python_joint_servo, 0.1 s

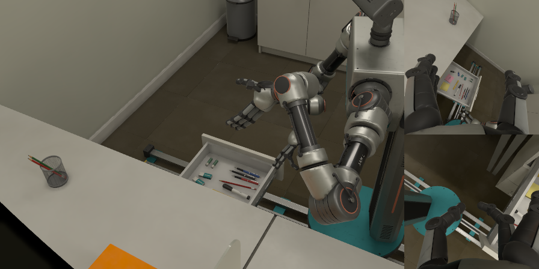R joints 28 14 -82 127 38 -81 74, 264 121 201, -15 53 -84, 94 35 5, 22, tips 0 -21 145, 23 103 129, 0 19 146, -23 103 129. L joints 57 77 -12 133 -100 81 -24, 470 321 658, 84 -21 -51, 4 -90 43, 126, tips 0 76 145, 23 -74 147, 0 -74 147, -23 -74 147. Torso joints 592. Base. Camera 237 1430 1563, 23 -70 -67, -97 -23 -8
right.servo_j([0.480, 0.252, -1.424, 2.221, 0.666, -1.412, 1.298])
right.gripper.move(0.022)
right.move_thumb(0.000, -0.021, 0.145)
right.move_index(0.023, 0.103, 0.129)
right.move_middle(0.000, 0.019, 0.146)
right.move_ring(-0.023, 0.103, 0.129)
left.servo_j([0.999, 1.343, -0.202, 2.318, -1.740, 1.420, -0.412])
left.gripper.move(0.126)
left.move_thumb(0.000, 0.076, 0.145)
left.move_index(0.023, -0.074, 0.147)
left.move_middle(0.000, -0.074, 0.147)
left.move_ring(-0.023, -0.074, 0.147)
torso.move(0.592)
base.move(0.000, 0.000, 0.000)

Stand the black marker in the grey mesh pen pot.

right.servo_j([0.480, 0.253, -1.423, 2.221, 0.667, -1.411, 1.297])
left.servo_j([1.003, 1.338, -0.205, 2.317, -1.743, 1.425, -0.413])
base.move(0.054, -0.018, 0.088)
